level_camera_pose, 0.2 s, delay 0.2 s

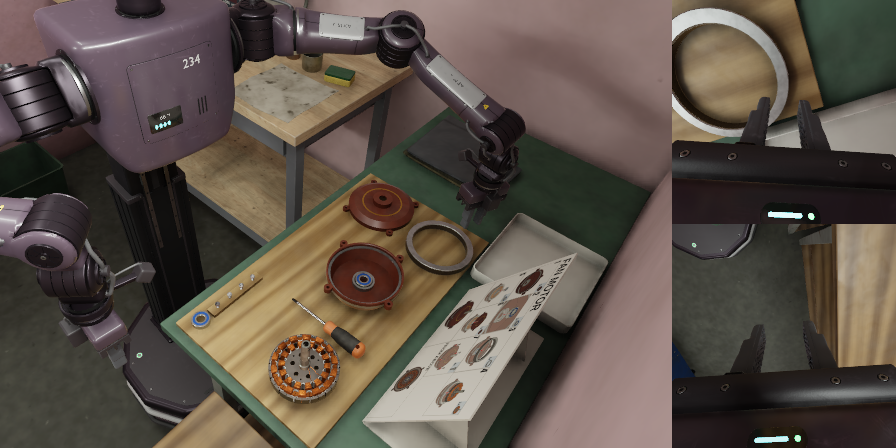R -310 750 405, 0 100 0, 70 0 -71, 39. L 405 836 840, 0 100 0, 91 0 42, 29. Base. Camera 924, 6 72 69, 100 -8 0
R423688351500600500570500429039 L601709460500600500591500542029 B500500500

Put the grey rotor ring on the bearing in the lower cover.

L601719460500600500591500542029
